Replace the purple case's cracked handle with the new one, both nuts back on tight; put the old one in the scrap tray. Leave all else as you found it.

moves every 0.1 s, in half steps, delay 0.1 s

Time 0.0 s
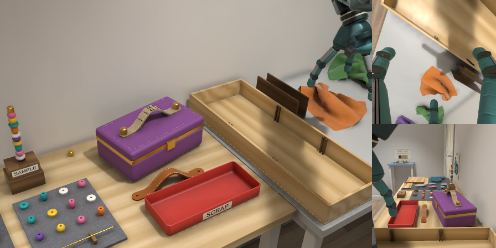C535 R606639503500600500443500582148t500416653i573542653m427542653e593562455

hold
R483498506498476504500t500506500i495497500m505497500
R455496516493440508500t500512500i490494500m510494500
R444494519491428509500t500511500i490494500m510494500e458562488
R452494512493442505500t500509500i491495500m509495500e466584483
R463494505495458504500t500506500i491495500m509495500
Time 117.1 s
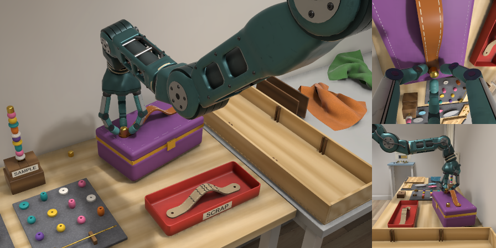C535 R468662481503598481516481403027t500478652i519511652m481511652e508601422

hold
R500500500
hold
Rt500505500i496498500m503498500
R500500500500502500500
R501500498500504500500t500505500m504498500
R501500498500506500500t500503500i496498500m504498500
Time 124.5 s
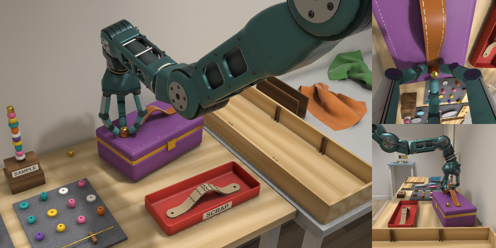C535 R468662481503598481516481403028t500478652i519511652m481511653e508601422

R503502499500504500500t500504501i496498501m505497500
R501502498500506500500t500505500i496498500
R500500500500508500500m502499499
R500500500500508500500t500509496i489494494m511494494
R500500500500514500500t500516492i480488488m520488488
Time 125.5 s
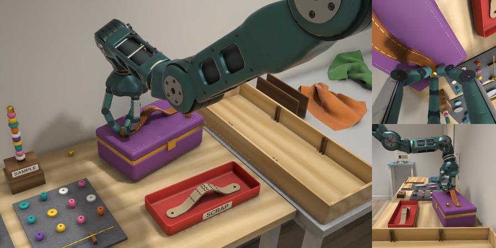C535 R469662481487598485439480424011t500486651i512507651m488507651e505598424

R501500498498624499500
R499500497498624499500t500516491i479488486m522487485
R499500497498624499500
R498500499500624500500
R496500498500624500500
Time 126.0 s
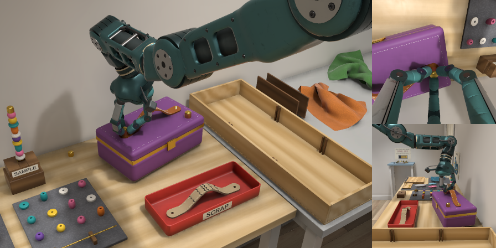C535 R469662481481598502402481510011t500486651i512507651m488507651e502590429

R496500498500624500500
R496500500499624502500
R495500502499624502500i480488487m521488486
R496498503499626502500
R496500503499626502500
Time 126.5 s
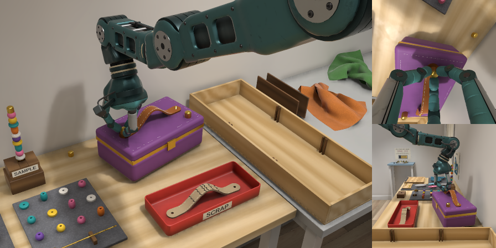C535 R469662480496598519475481595011t500486651i512507651m488507651e502584434

R495500504501624503500
R495500504501624503500
R497500505501624503500
R497500505501626503500
R499500506501626503500
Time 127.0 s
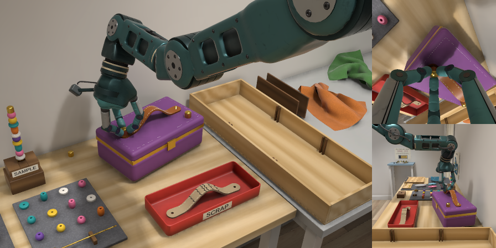C535 R468662480516598512573480565011t500486651i512507651m488507651e508593430

R499500506504626502500
R502500505504626502500
R502500505502624501500
R502500505502616501500
R500500504504576502500
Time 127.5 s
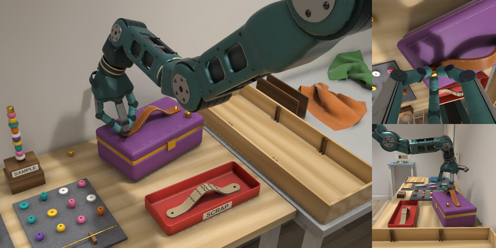C535 R468662481519598491591479465011t500486651i512507651m488507651e510600424

hold
Rt500515492i481488487m520487486
R499500502502500501500
hold
Rt500511494i486491491m516490490
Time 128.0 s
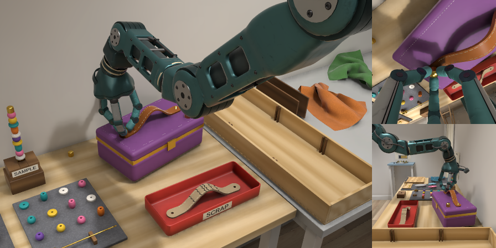C535 R468662481516598491586481453011t500486651i512507651m488507651e511601423

R501498503500496500500t500504498i495497497m506497497
R499496502500484500500t500499500i501500500m499500500
R500498500500444500500t500499500
R501498498500404500500t500498500i501501500m499501500
R501500498500382500500t500498500i502501500m499501500
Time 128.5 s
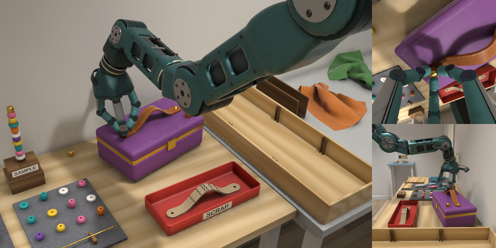C535 R468661481519598497597481487015t500484652i513508651m486508652e511600425

R499500497500376500500t500497500i503502500m497501500
R501500498500376500500
R501500498499374502500
R501500498499374502500t500499500i502501501m498501500
R501498498500374500500t500498500i503501501m498501500
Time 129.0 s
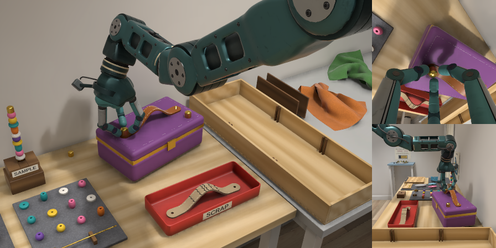C535 R468662481512598515564481575022t500481652i516509651m483510652e508594429

R503500499500378500500t500498501
R503500499500378500500t500498501m498501501
R503498499500376500500
R500498500500374500500i501501500
R500500500500376500500
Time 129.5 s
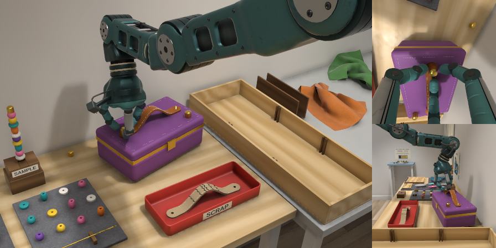C535 R469661481490598517452480586027t500478652i518511652m481511653e502584434

R500498500500376500500
R502498501501376498500
R501496503501376498500
R499498502501376498500
R499498502500376500500
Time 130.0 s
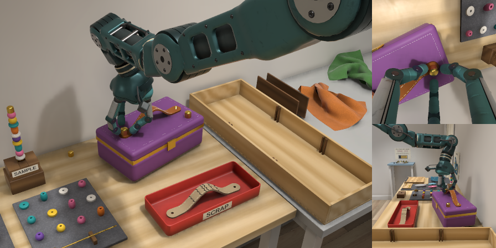C535 R469661481480598501402480506028t500478652i519511652m481511653e502588430

R499500502500376500500
R499500502500376500500
R498500499502376501500
R498502499502376501500
R500504500502376501500
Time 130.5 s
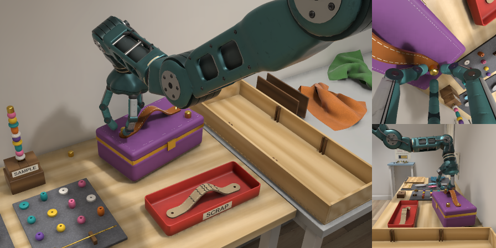C535 R468661481492598482461480410028t500478652i519511652m481511653e506599423

R499504502500384500500
R499502502503426499500
hold
R501502498500496500500
hold
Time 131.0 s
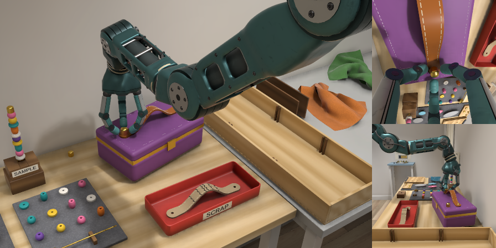C535 R468662481503598481514481403028t500478652i519511652m481511653e508601422

R500500500
Rt500503500i498499501m503498500
Rt500505500i496498501m505497500
R500498500500502500500t500505500i496498500
R500498500500506500500t500504500i495497500m504498500
R500500500500508500500t500508497i489494495m510494495
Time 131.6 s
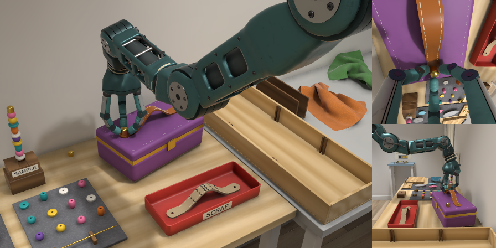C535 R468661481503598481513481403019t500483652i516509653m485509653e508601422

R501500498500508500500t500502500i498499500m502499500
R500500500500516500500
R503500499500554500500i499500500
R503502499500596500500
R503502499500620500500
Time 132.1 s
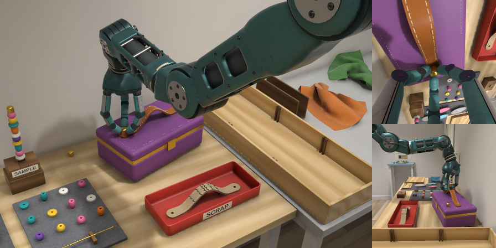C535 R469661481497598481485481403015t500485653i514508653m486508653e507600422

R501500498500624500500m501499499
R501500498500624500500
R501500498498624499500i498499499
R499500497498626499500m501499499
R499500497500624500500i497498499
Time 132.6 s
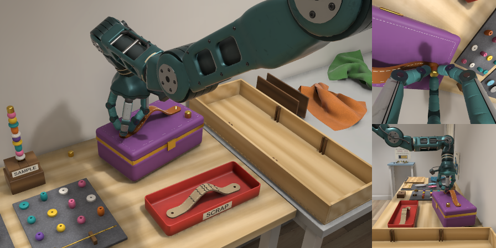C535 R469661481481598494407480470015t500484653i514508653m487508653e502591428

R499500497500624500500t500502499
R499500497498624499500
R498498499498624499500t500503498
R498498499500624500500
R497500501500624500500t500504498
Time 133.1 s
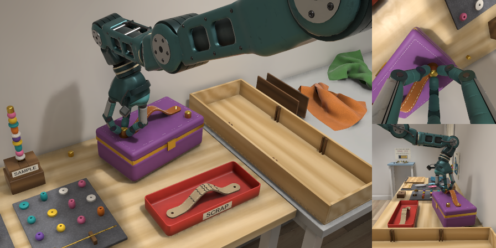C535 R469662480485598512424481562015t500483653i513508653m487507652e501584433

R497500501500624500500
R496500503500624500500m501500500
R496500503500624500500t500505498
R496500503500624500500
R498500504502626501500i498499499
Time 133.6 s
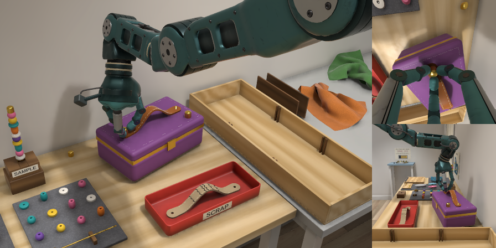C535 R468661480507598518531481593014t500484653i513507653m487508653e506589432

R500502504502624501500t500505498
R500502504501624503500
R500500504499624502500t500505499
R501500503500616500500i500500499
R499502502500576500500m503498499
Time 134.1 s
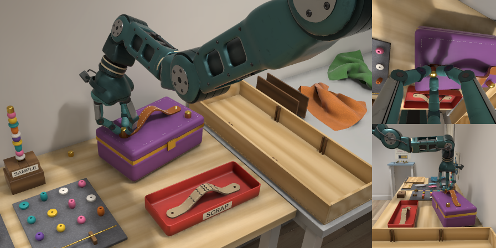C535 R468661481518598504595481524013t500485652i512507652m486508653e510597427

R500502500i500500499
Rt500504498i500500501
hold
R502502501500506500500t500503498
R502502501500536500500m504498498
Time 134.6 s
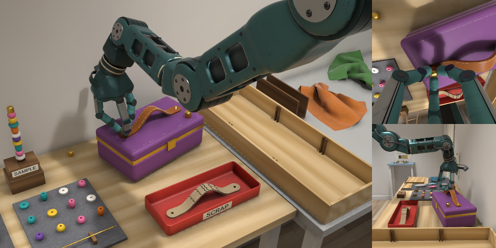C535 R468661481519598498598481492013t500486653i513507653m486508653e510599425

R504500502500568500500
R504500502501586498500
R501500503501584498500
R501500503500554500500
R502500501500522500500i499499499m504498498
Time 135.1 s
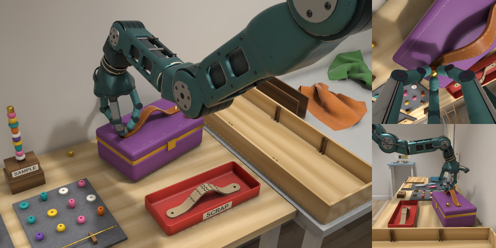C535 R468661481515598489579481442014t500485652i513508653m487508653e510602423

R502502501500504500500
R500502500
Rt500502499
Rt500499499i501501499m502499498
R500500500500498500500t500493500i506504499m497502499
R500500500500496500500t500492500i507504499m496502499
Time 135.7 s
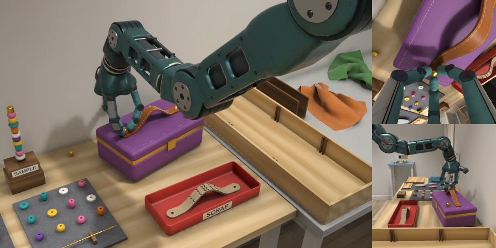C535 R468661481514598487573481434015t500485651i514508652m486508652e510602422

R500500500500494500500t500493500i505503500m495503499
R500500500500484500500t500497501i502501501m496502501
R499500497500450500500
R499500497500414500500
R499500497500394500500
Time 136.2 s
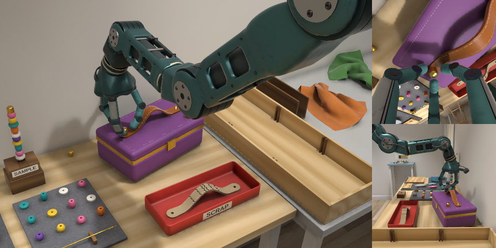C535 R468662481517598491587481455029t500477653i520511652m481511652e511601423

R499500497500388500500
R499500497499388502500
R500498500499388502500
R503498499500388500500
R501500498500388500500
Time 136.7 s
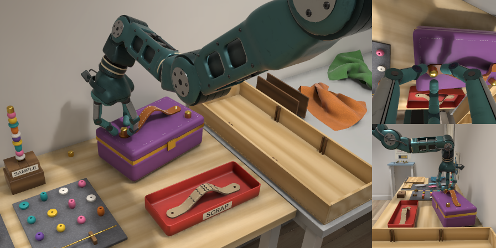C535 R468661481517598509586481548029t500477653i520511652m481511652e509595429

R501500498500388500500
R501500498500396500500
R501500498499434502500
R500498500498474499500
hold
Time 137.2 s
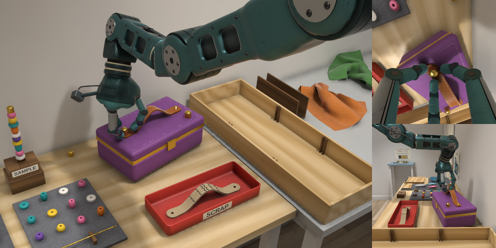C535 R468662480504598518526481595029t500477653i520511652m481511652e506589432

R499498502500500500500
hold
hold
R500500500500502500500t500503500i498499500m502499500
R500500500500504500500t500505500i496498500m504498500
